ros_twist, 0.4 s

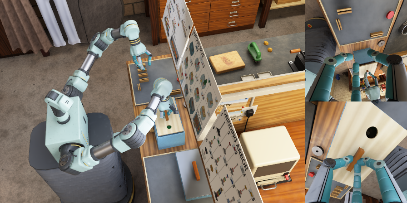R 546 -11 161, 2 1 -100, -100 -2 -2, 7, tips 0 -16 145, 5 8 142, -5 8 142. L 478 299 230, 15 -34 -93, 93 38 1, 34, tips 0 40 146, 15 -9 146, -15 -9 147. Base. Camera 414 -936 1527, 5 60 -80, 98 -16 -7

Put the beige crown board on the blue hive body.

right_twist: {linear: {x: 0.002, y: 0.002, z: -0.005}, angular: {x: 0.04, y: -0.04, z: 0.01}}
right_gripper: {position: 0.011}
right_thumb: {thumb_x: 0.000, thumb_y: 0.000, thumb_z: 0.000}
right_index: {index_x: 0.000, index_y: 0.000, index_z: 0.000}
right_middle: {middle_x: 0.000, middle_y: 0.000, middle_z: 0.000}
left_twist: {linear: {x: 0.000, y: 0.000, z: 0.000}, angular: {x: 0.00, y: 0.00, z: 0.00}}
left_gripper: {position: 0.034}
left_thumb: {thumb_x: 0.000, thumb_y: 0.000, thumb_z: 0.000}
left_index: {index_x: 0.000, index_y: 0.000, index_z: 0.000}
left_middle: {middle_x: 0.000, middle_y: 0.000, middle_z: 0.000}
cmd_vel: {linear: {x: 0.000, y: 0.000}, angular: {z: 0.000}}
